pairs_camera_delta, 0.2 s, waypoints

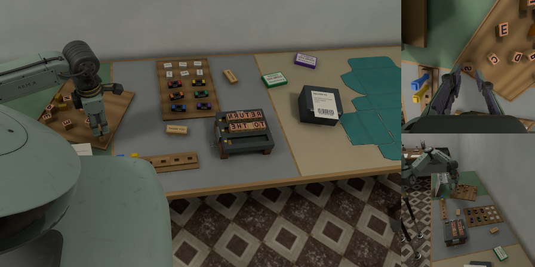R -298 -26 984, -7 60 80, -37 -76 54, 31. Base. Camera 865, 7 -60 -80

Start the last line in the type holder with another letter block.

position x=-1 y=+6 z=+8 rotation rx=+0.1 ry=+0.0 rz=+0.3 | base forward=+0 left=+0 turn_left=+0.0
